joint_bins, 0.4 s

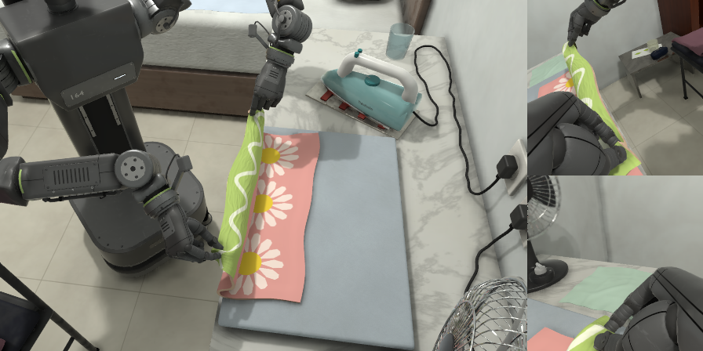R joints 91 24 -87 82 -144 61 -55, 713 -35 879, 51 54 -68, 77 -63 8, 0, tips 16 32 104, 14 45 104, 5 38 53, -9 36 47, -18 35 42. L joints -21 133 9 106 -8 46 131, 454 245 880, -24 -22 -95, -67 74 0, 0, tips 14 -45 101, 12 -57 105, 5 -38 53, -8 -36 47, -18 -35 43. Torso joints 502. Camera 1042 -182 1555, -48 37 -79, 61 79 0

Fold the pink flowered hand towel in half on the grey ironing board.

130 145 130 150 134 135 128 1 128 128 128 128 128 128 128 128 128 128 128 128 128 128 128 142 130 125 148 124 117 138 0 128 128 128 128 128 128 128 128 128 128 128 128 128 128 128 127
